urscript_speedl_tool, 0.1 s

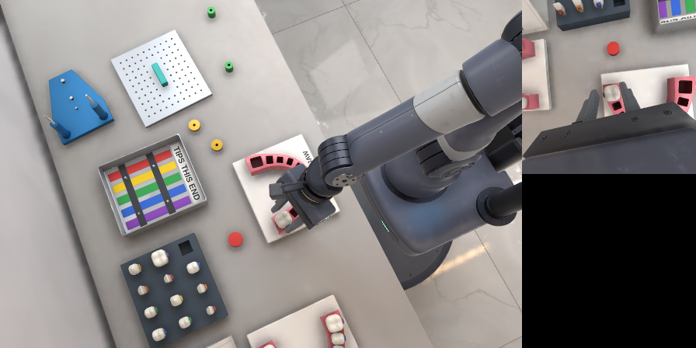R 49 924 171, -38 89 -26, -56 1 83, 40. Base. Camera 1868, 0 96 27, 100 0 0

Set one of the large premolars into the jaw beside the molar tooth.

speedl(in_tool([0.141, 0.025, -0.002, 0.38, 0.12, -0.70]), a=5)
rq_move(163)
set_base([0.000, 0.000, 0.00])
